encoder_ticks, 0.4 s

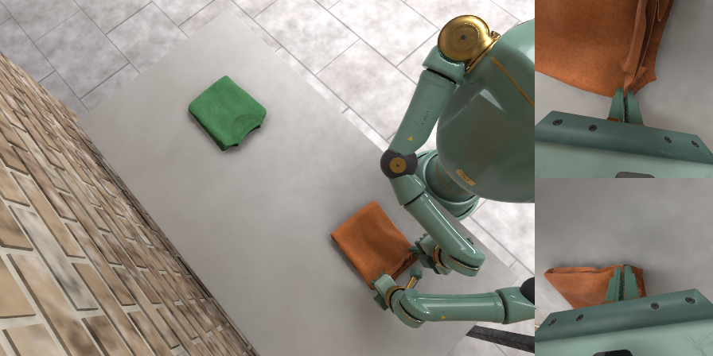R joints 63 -12 -95 71 96 -124 134, 367 63 821, 8 -32 -94, 10 95 -31, 4. L joints 57 14 -63 63 93 -88 -121, 528 53 821, -3 -33 -94, 8 94 -33, 5. Torso joints 363. Base. Camera 728 -108 1979, -15 -26 -95, -74 67 -6
2760,1917,962,2851,3138,639,3573,4,2699,2211,1327,2764,3102,1044,677,5,363,0,0,2048

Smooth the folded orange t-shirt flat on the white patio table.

2774,1923,977,2878,3180,593,3607,0,2712,2222,1327,2798,3118,1019,711,6,363,0,0,2048
